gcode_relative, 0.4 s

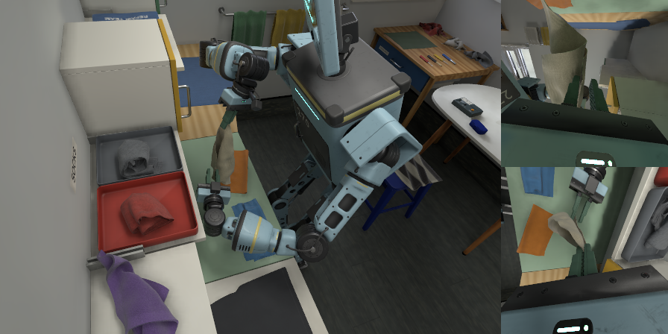R 415 -41 361, 40 7 -91, 83 39 40, 2. L 466 -7 170, -25 -97 -3, 95 -25 20, 19. Base. Camera 657 667 1012, -30 -59 -75, -93 35 10

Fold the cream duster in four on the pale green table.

T1 G91 G1 X0.0 Y0.0 Z0.0 A0.0 B0.0 C0.0 S0.0
T2 G91 G1 X-2.9 Y-9.0 Z0.0
